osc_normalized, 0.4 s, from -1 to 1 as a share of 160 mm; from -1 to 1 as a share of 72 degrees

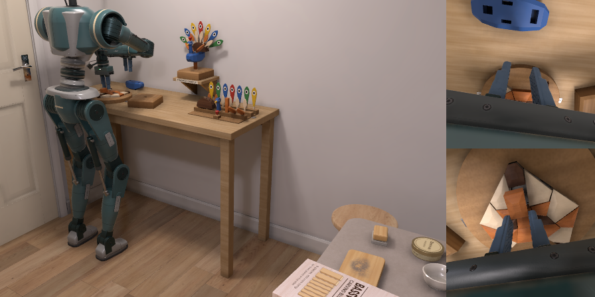R 276 102 72, 1 -7 -100, 0 100 -7, 26. L 478 122 141, 0 0 -100, -12 -99 0, 31. Base. Camera -1414 -1844 643, 78 52 -36, 56 -83 0

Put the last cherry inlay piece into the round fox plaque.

[0.002, 0.007, -0.006, 0.025, 0.000, 0.007, 0.59, 0.000, 0.000, 0.000, 0.000, 0.000, 0.000, 0.43, 0.000, 0.000, 0.000]
